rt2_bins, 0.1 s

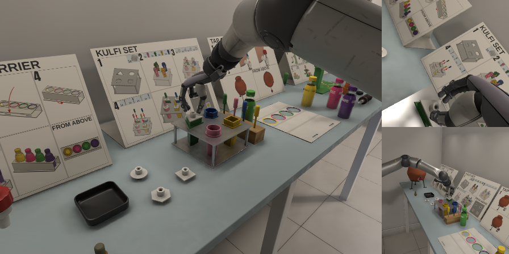R 419 -620 124, 1 2 -100, 90 -43 0, 25, tips 12 19 105, 20 57 106, 5 56 105, -8 35 48. Base. Camera 389 27 399, 5 -89 -46, -100 -6 2

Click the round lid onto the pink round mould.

0 136 138 128 127 128 133 145 128 128 128 128 128 128 128 128 128 128 128 129 128 128 128
